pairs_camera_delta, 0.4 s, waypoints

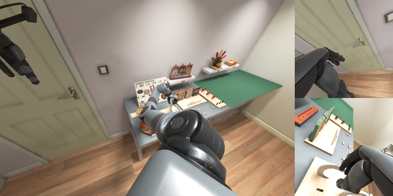R 229 44 926, 1 77 64, 99 -12 12, 20, tips 16 28 124, 25 65 125, 6 65 125, -13 40 67. L -390 -75 323, 0 76 65, 81 38 -44, 96, tips 17 13 122, 29 -106 123, 6 -107 125, -18 -107 121. Camera 814, 0 -76 -65

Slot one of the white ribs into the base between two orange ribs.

R: position x=+27 y=-9 z=+21 rotation rx=+0.5 ry=-10.8 rz=-8.1 grip=-1 thumb thumb_x=+0 thumb_y=+0 thumb_z=-1 index index_x=+0 index_y=+0 index_z=+0 middle middle_x=+0 middle_y=+0 middle_z=+0 ring ring_x=+0 ring_y=+0 ring_z=+0 | L: position x=+0 y=+0 z=+0
